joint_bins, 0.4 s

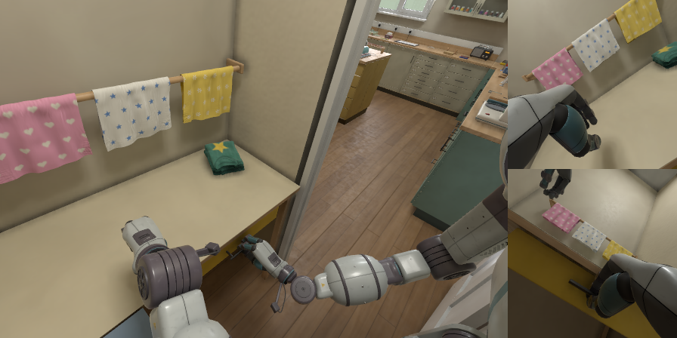R joints 6 20 -50 89 -98 -54 116, 545 -36 723, 84 -3 -54, 54 -2 84, 0, tips 22 53 151, 28 65 154, 7 63 153. L joints 9 31 -6 123 17 -61 19, 618 273 956, 34 -3 -94, -94 9 -34, 23, tips 21 -37 153, 29 -80 155, 6 -80 154. Torso joints 563. Base. Camera 225 414 1526, 46 -64 -61, -75 -65 12

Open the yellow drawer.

129 130 123 126 129 124 130 0 128 128 128 128 128 128 128 128 128 128 128 128 128 128 128 128 48 128 128 128 128 128 128 128 128 128 128 128 128 128
